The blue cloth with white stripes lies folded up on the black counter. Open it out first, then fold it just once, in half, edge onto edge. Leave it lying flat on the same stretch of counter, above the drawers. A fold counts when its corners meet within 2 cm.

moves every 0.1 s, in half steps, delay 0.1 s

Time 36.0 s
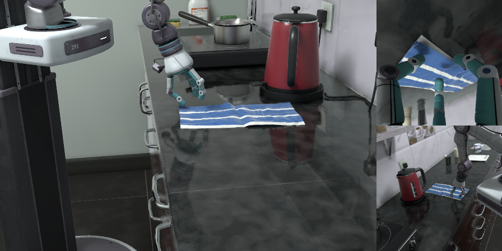C521 R500597553537593495589466530046t500470623i526515623m475515623e475487556

R476500518502500499500
R470500524503500501500
R472502523503500501500
R477508517
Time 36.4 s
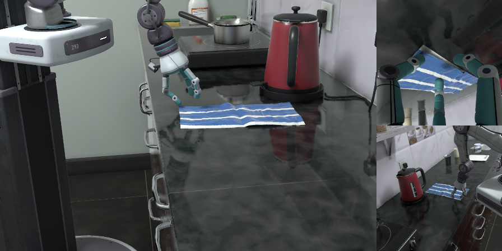C521 R497597557537593496589465529046t500470623i526515623m475515623e475487558

R488514510502500499500
R497514502
R504508495
R506504491
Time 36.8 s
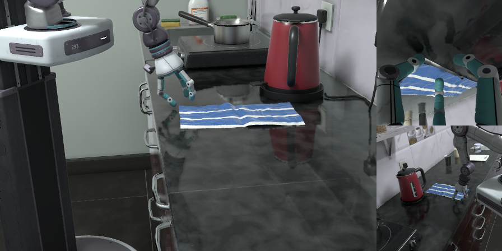C521 R494600559537593497589465529046t500470623i526515623m475515623e477490560

R508500490
R510496489500500500500
R510494489
R507492489
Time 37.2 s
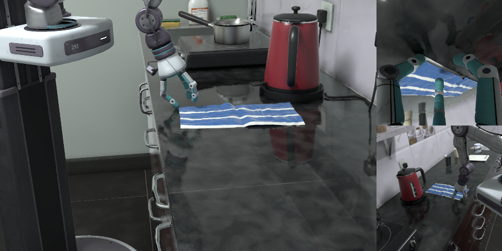C521 R496600558537593497589465529046t500470623i526515623m475515623e477489559

R506490491500498500500
R503492493
R500496496500500500500
hold
